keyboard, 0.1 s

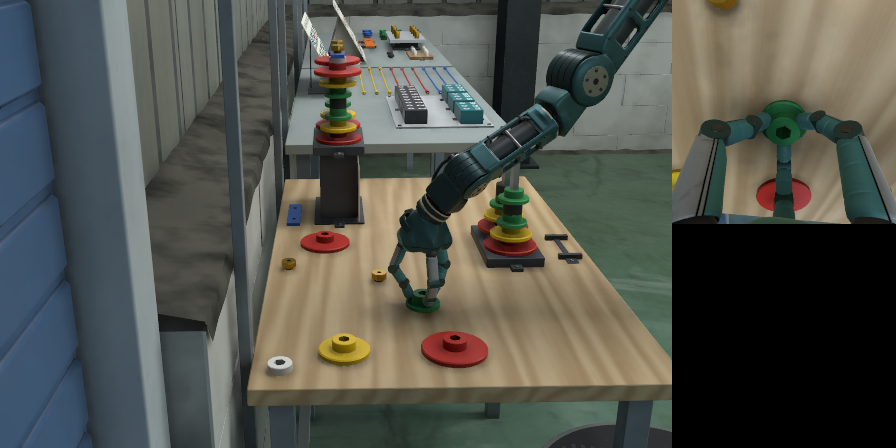R 154 623 1319, 1 100 -1, 95 -1 -32, 34, tips 0 -26 152, 21 12 152, -22 13 152. Base. Camera 650, 0 35 94, 100 1 0

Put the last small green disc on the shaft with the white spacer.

> r12 w3 x15
